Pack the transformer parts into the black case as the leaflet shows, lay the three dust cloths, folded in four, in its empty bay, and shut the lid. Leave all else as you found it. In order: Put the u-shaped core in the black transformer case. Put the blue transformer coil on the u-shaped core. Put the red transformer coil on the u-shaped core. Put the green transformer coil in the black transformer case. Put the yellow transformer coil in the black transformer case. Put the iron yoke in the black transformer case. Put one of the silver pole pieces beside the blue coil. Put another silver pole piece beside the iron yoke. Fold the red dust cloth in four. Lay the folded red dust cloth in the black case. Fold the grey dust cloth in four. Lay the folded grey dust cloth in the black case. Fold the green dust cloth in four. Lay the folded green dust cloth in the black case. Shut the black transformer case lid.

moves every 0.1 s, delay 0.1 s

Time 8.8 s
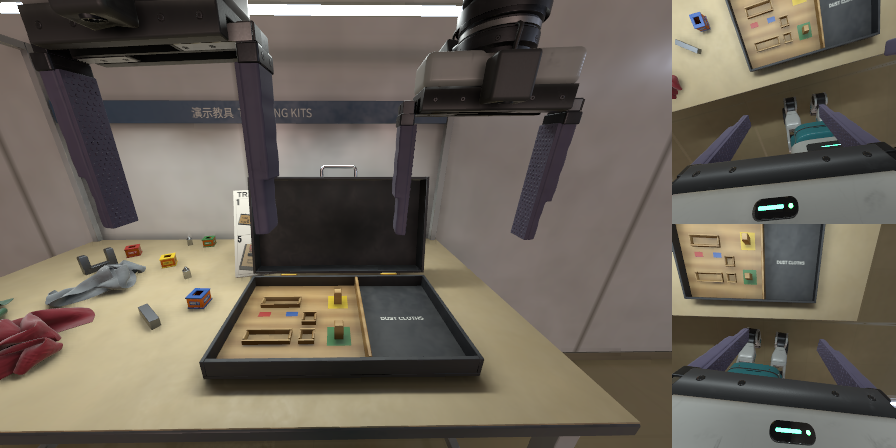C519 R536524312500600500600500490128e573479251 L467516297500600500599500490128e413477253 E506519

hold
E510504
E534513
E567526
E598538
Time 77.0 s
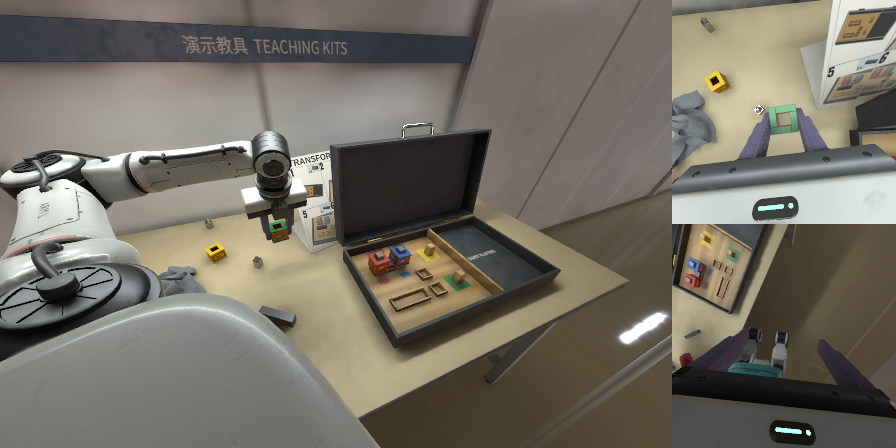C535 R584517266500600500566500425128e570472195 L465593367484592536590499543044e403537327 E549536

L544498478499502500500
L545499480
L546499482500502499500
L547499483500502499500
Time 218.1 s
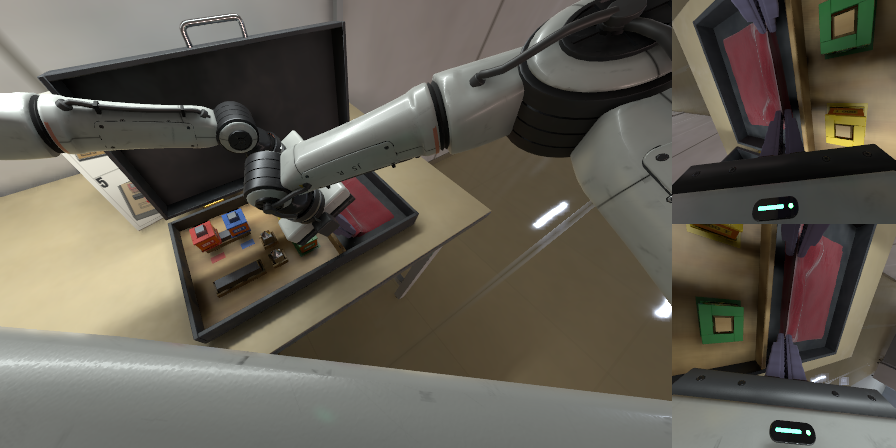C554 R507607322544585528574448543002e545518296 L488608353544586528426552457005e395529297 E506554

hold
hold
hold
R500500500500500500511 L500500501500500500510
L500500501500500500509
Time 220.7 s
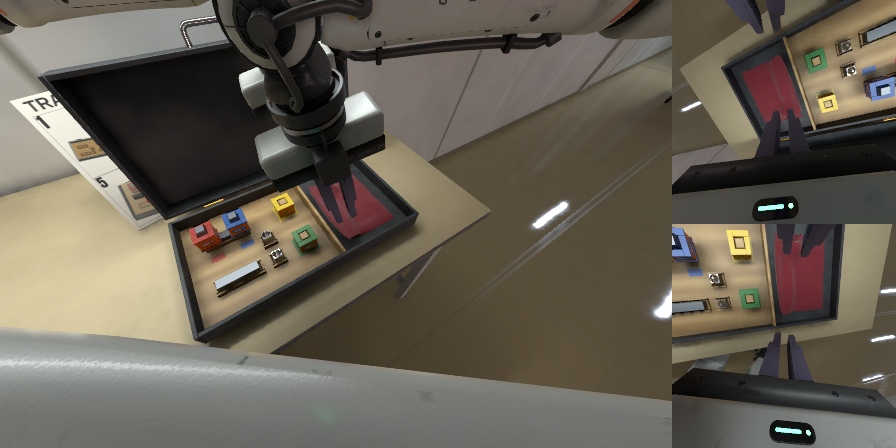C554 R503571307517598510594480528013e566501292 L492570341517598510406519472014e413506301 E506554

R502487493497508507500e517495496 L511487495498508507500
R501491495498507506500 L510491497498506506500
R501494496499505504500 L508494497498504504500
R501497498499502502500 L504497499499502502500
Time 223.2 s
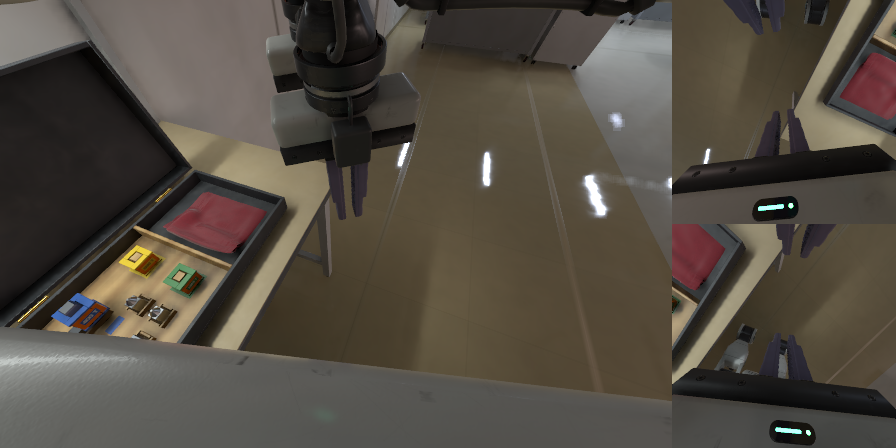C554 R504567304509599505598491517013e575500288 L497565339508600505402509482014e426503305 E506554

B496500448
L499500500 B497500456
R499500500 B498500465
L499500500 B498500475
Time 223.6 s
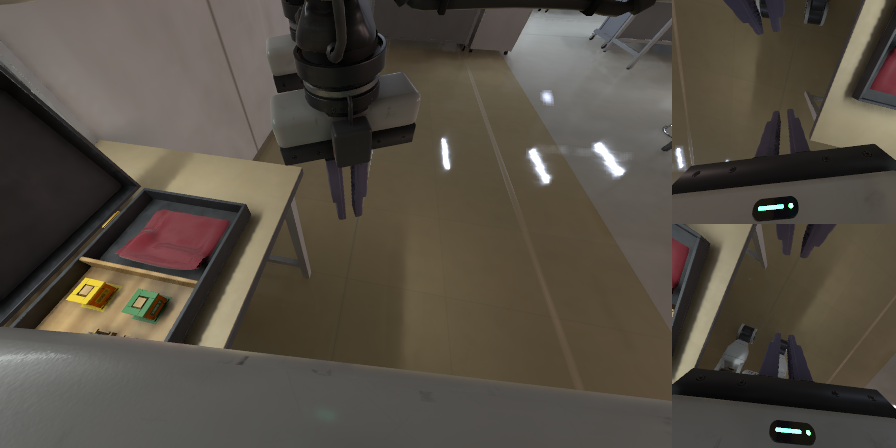C554 R504566304508599505598491517013e574500289 L497565339508600505402509482014e425503304 E506554

B499500486
R499500500500499500500 L498500500 B499500495
B495500500
R499500500 B486500501
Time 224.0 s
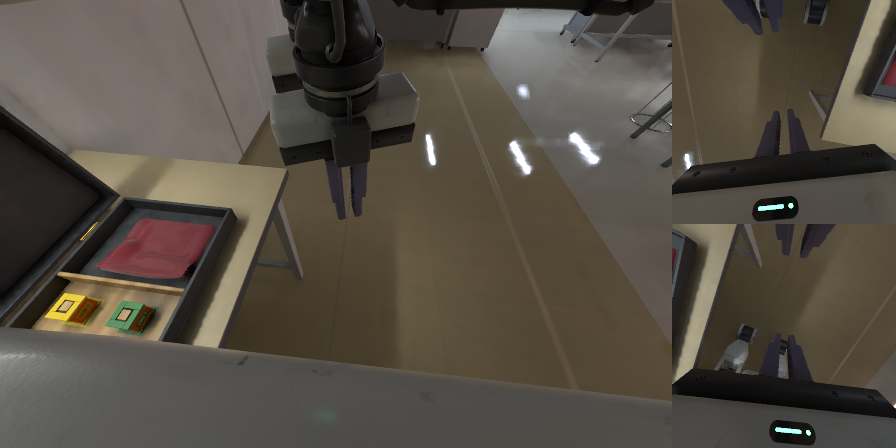C554 R504567304508600505598491518013e573500290 L496566339508600505402509482014e423503302 E506554

B477500500
L500498498501499500500 B469500500
B462500500
L500500500500500500500 B455500500
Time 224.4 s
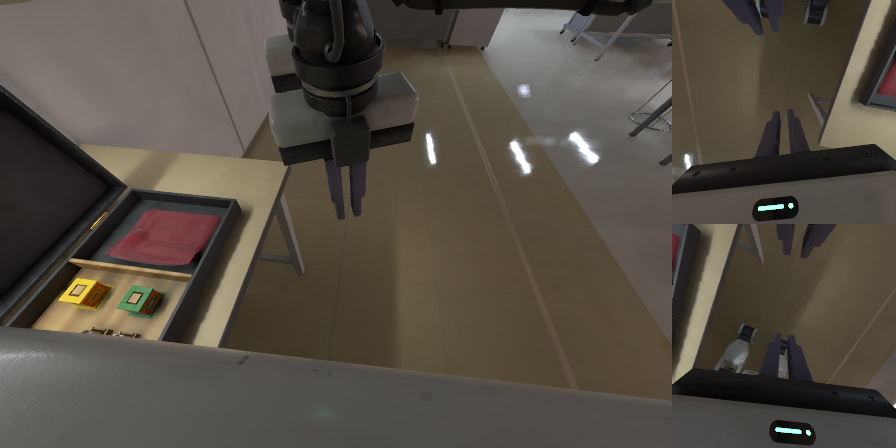C554 R504567304508600505598491518013e572500288 L496565339508600506402509482014e423503300 E506554

B449500500
B444500500
B439500500
B435500500
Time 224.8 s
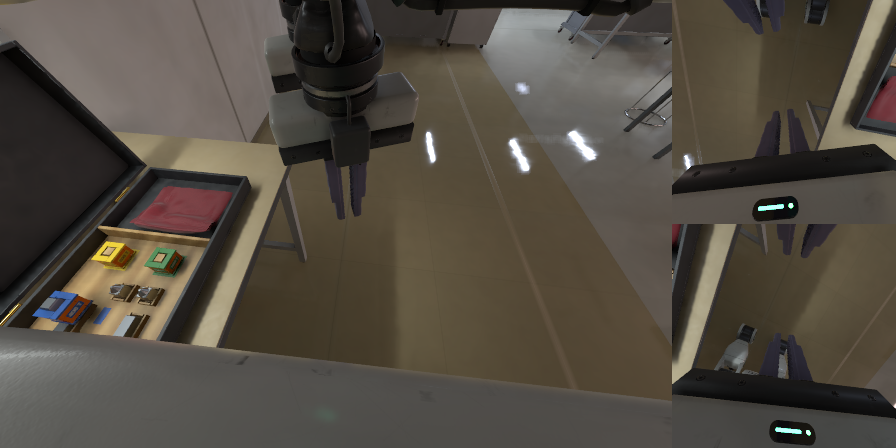C554 R504567304508600505598491518013e572500287 L496566339508600505402509482014e423503299 E506554

B433500501
B432500501
B432500500
B433500500
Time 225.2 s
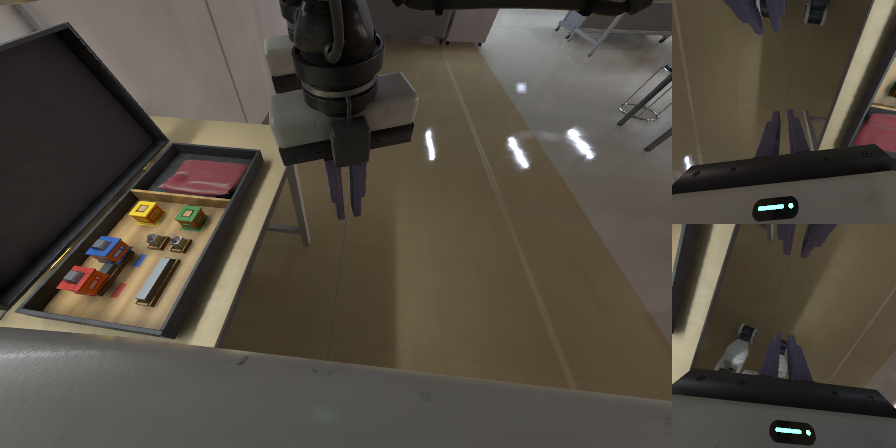C554 R504567304508600505598491518013e572500286 L496566339508600505402509482014e423503299 E506554

B434500500
B437500500
B441500500
B446500500
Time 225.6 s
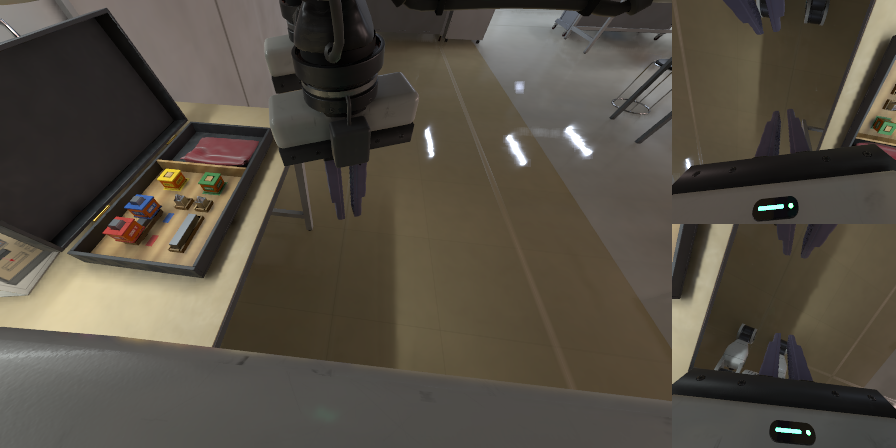C554 R504566304508599506598491518013e572500287 L496565339508600506402509482014e423503300 E506554

B452500500
B458500500
B465500500
B473500501
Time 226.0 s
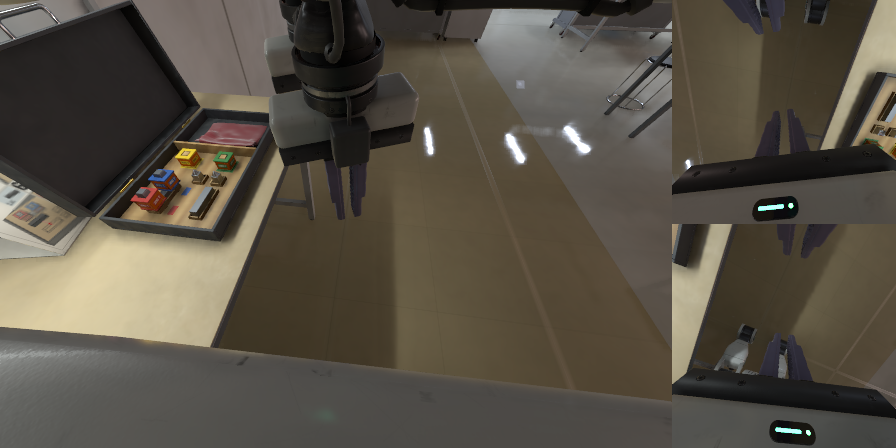C554 R504566304508599506598491518013e572500289 L496565339508600506402509482014e423503301 E506554

B481500501
B489500500
B496500500
B501500505
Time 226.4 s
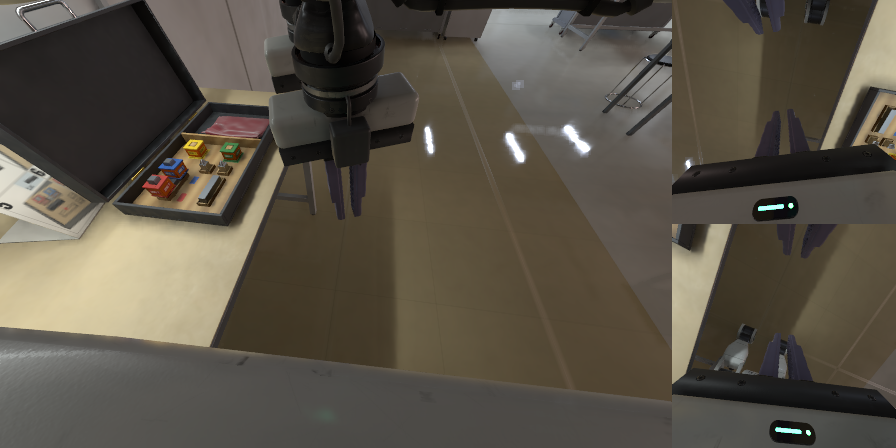C554 R504566304508599506598491518013e573500290 L496565339508600506402509482014e423503303 E506554

B502500512
B501500519
B501500525
B502500532
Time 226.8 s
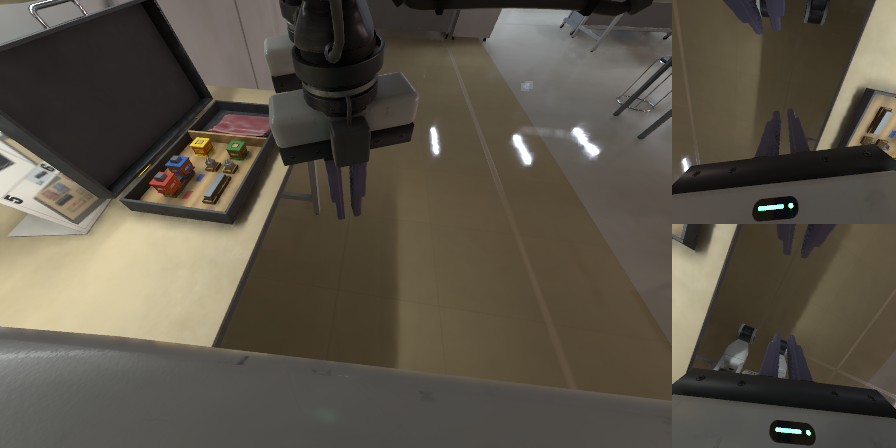C554 R504567304508600505598491518013e572500291 L496566339508600505402509482014e422503302 E506554

L499500500 B503500538
B504500544
R499500500 B504500549
B504500555
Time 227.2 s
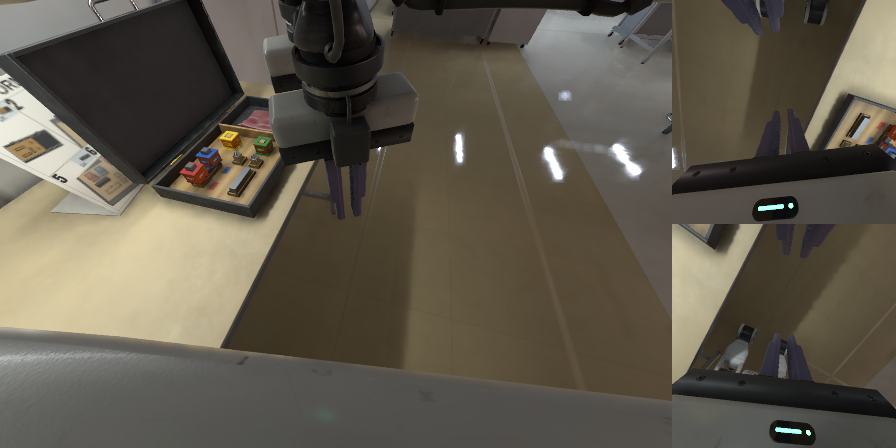C554 R504567304508600505598491518013e571500292 L496565339508600505402509482014e421503302 E506554

B505501560
L499500500 B505501565
B505500568
B506500572
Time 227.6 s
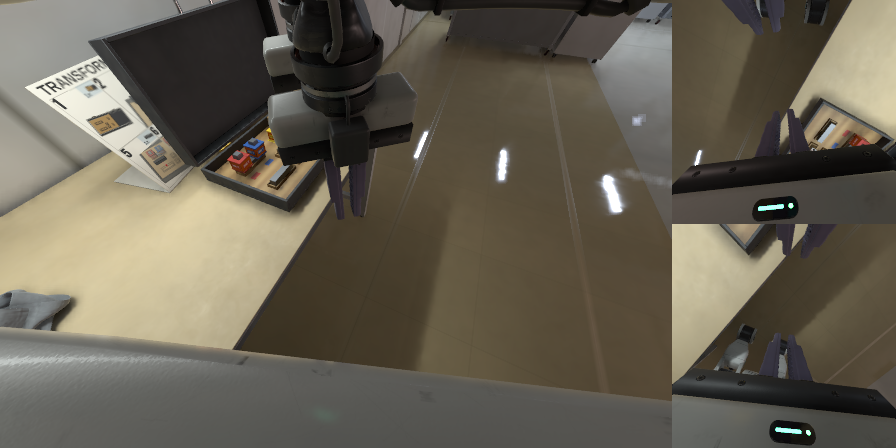C554 R504567304508600505598491518013e570500292 L496566339508600505402509482014e421503301 E506554

B506500575
R499500500 B506501578
B506501580
B507500581
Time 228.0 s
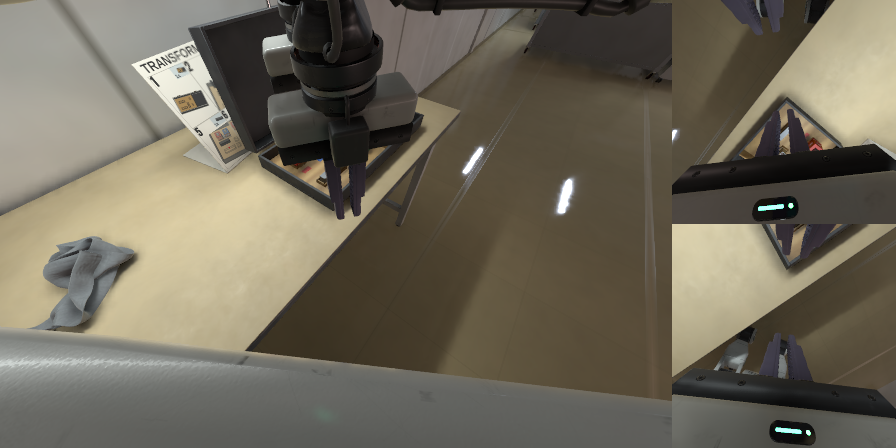C554 R503567304508600505598491518013e570500293 L496565339508600505402509482014e420503301 E506554

B507500582
B507501582
L499500500 B506501582
B506500581
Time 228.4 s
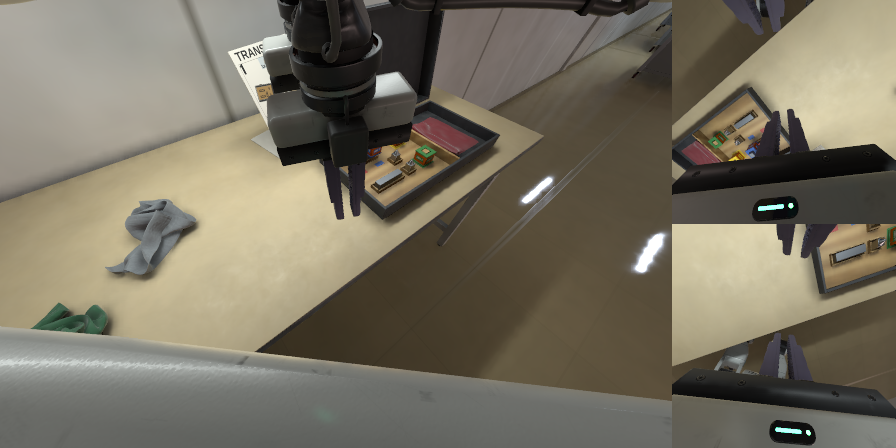C554 R503567304508600505598491518013e570500293 L496565339508600505402509482014e420503301 E506554

B506500580
B506500578
B506501576
R500500500 B506501572
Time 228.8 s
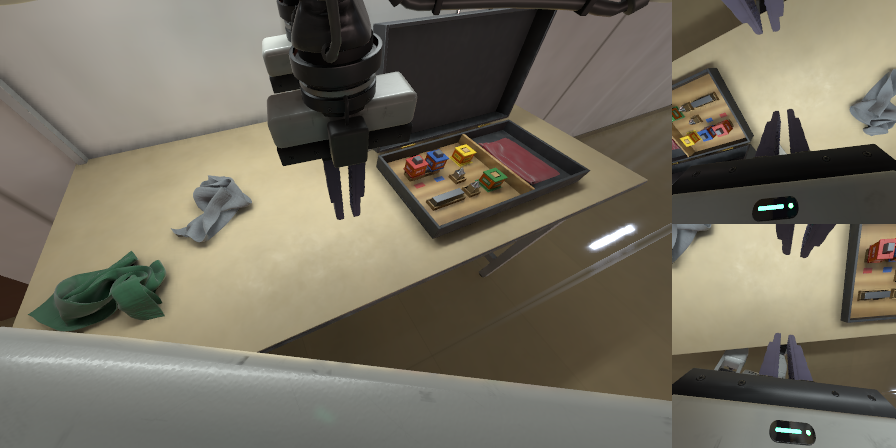C554 R503567304509599505598491518013e570500293 L496566339508600505402509482014e420503301 E506554

B506500569
L501500500 B505500565
B505500560
B505500555
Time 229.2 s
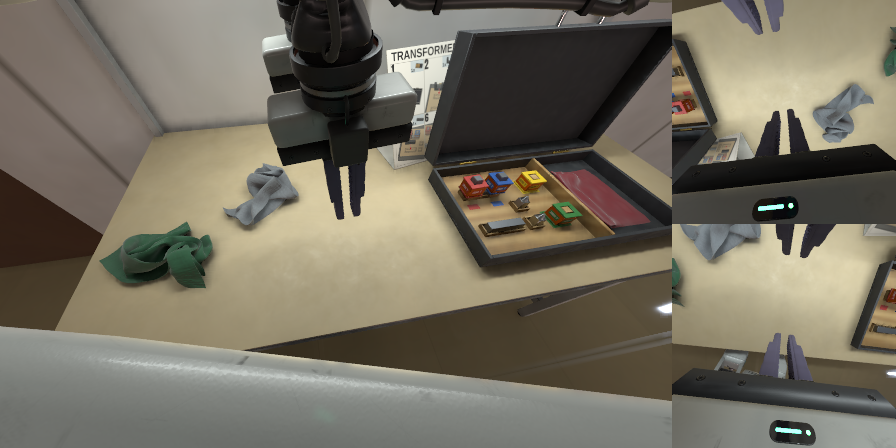C554 R503567304509599505598491518013e570500292 L496566339508600505402509482014e421503301 E506554

B504500551
B503500545
B503500539
R501500500 L501500500 B503500532
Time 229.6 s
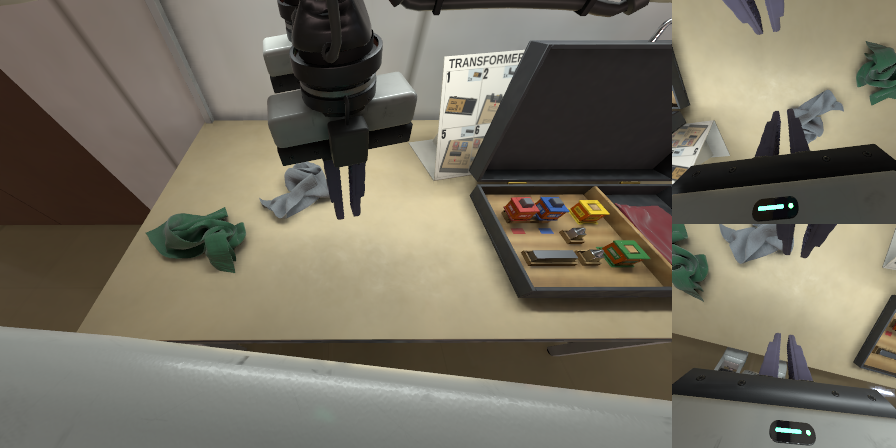C554 R503567304509599505598491518013e571500292 L496565339508600505402509482014e422503302 E506554

B502501526
B502501520
B501500513
R501500500 L501500500 B500499506
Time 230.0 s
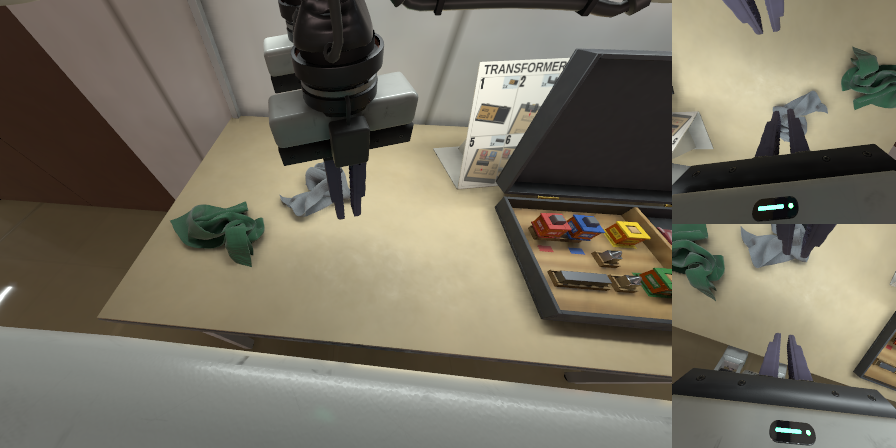C554 R504567304509599505598491518013e572500291 L496566339508600505402509482014e423503303 E506554

hold
hold
hold
R510499503500503501527 L491504504500502501526
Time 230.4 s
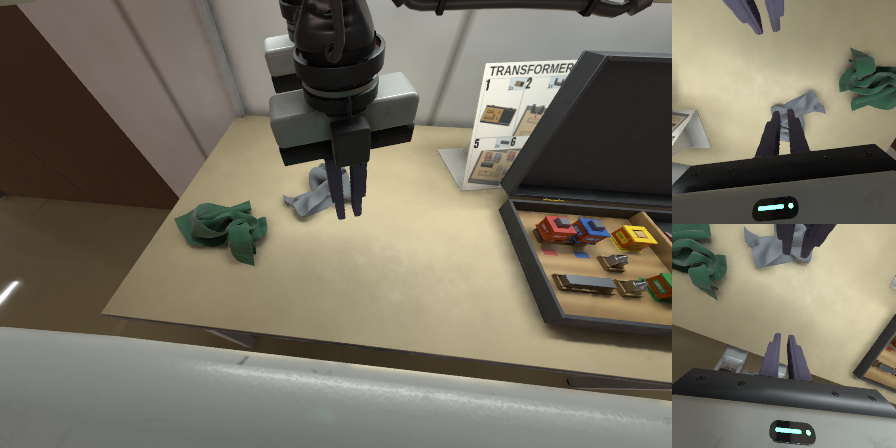C554 R504567304508600505598491518013e573500290 L496566339508600505402509482014e423503303 E506554

R523497506500506501500 L483510508499504502500
R534495509499509502500 L475517513498506502500
R540494511499511502500 L470521515498507503500
R543494511499512502500 L469525515498508504500e489512501
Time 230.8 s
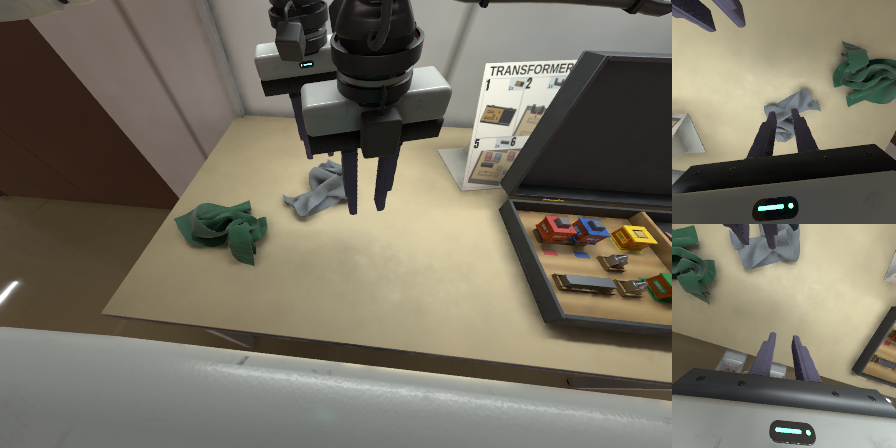C554 R515565307506600504599493508040e586502287 L488571344506600503401506489040e418508304 E506554

R544494511499512502500 L471528514498508504500e491512501
R545494511499511502500 L474532512499508503500e491515502
R544494512499511502500 L478535511499508502500e491518502
R543493512499512502500 L482537509500507501500e492518502
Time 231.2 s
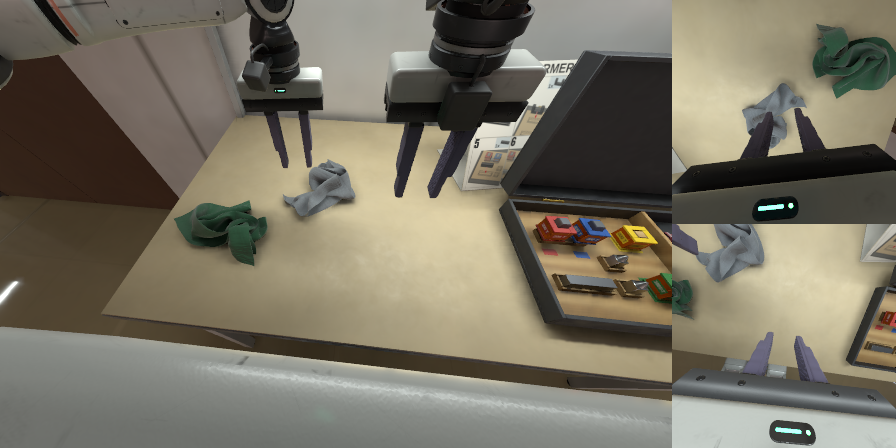C554 R535562312503600502599497490040e602505279 L475584349501600500400501501040e414515304 E506554

R542493511499512502500 L485537508500506501500e493517501
R534495509499509501500 L490530505500504501500
R523497506500506500500 L495521503501502500500
R511499503500503500500 L497511501
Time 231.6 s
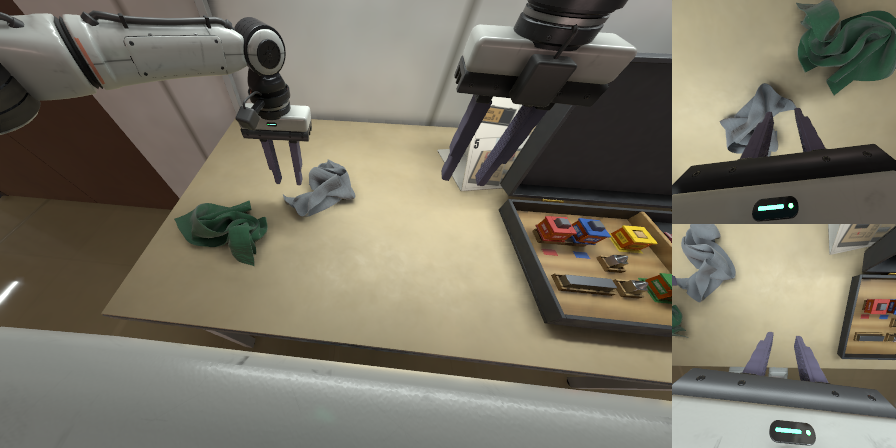C554 R551560317500600500597500475040e611507272 L470599352500600500400500509040e412521305 E506554

L499503500500501500500
hold
hold
hold
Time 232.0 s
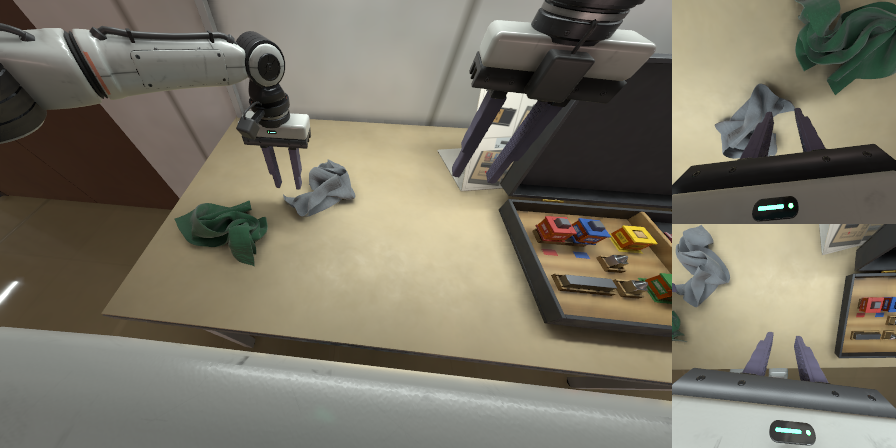C554 R553560317500600500596500473040e611507272 L469601352500600500401500510040e412522305 E506554

L494508501500499500494
L489517503500497500500
L489523503500497500500
L492524502500498500500
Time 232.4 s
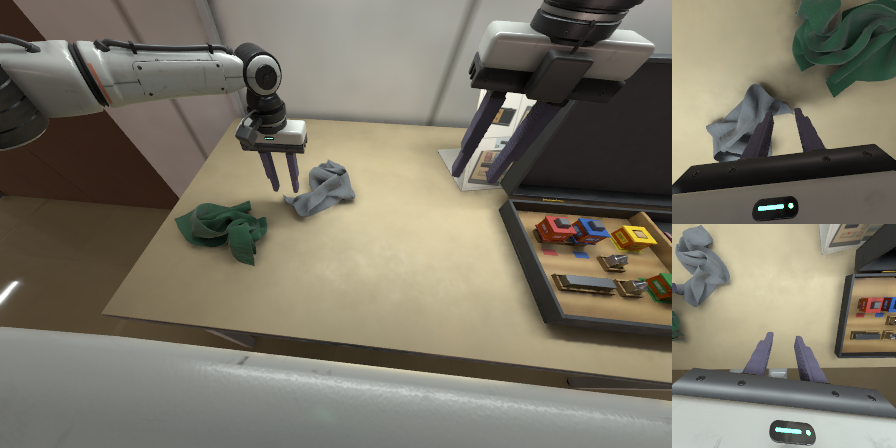C554 R553560317500600500596500473040e611507272 L466607353500600500400500507034e411525305 E506554

L495524501500498500500
L497522501501498500500e501506501
L499514500e500502500
hold
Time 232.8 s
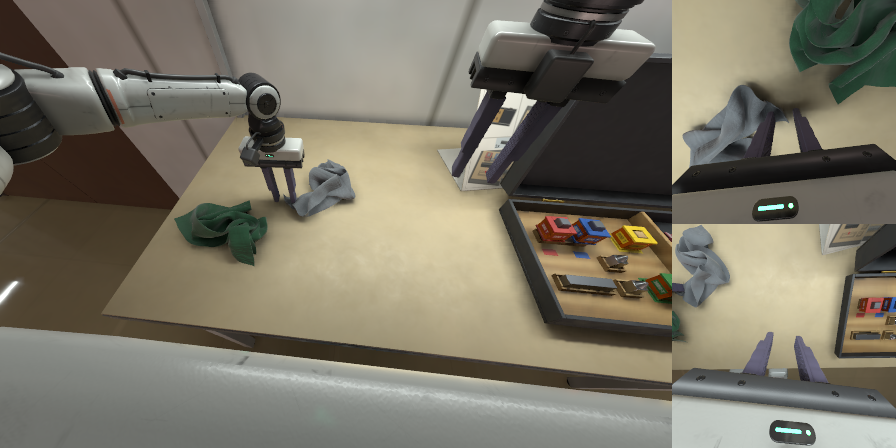C554 R553560317500600500596500473040e611507272 L464616354500600500400500505034e410528305 E506554

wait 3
L500501500
L500502500
hold
L500502500
L500503500
hold
hold
L500503500499500500493
hold
